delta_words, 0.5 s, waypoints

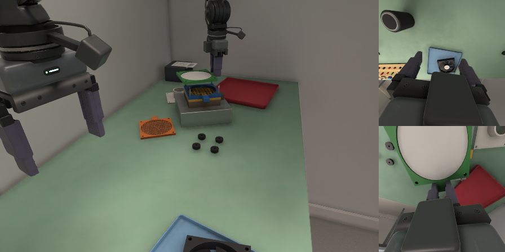R 95 279 898, 0 100 0, -27 0 96, 21. L -178 185 280, 0 100 0, 53 0 85, 94. Base. Camera 453, -1 50 87, 100 2 0

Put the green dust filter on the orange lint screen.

R left 124 up 1 near 24 ccw 31 close 21 L left 1 up 1 B500500500
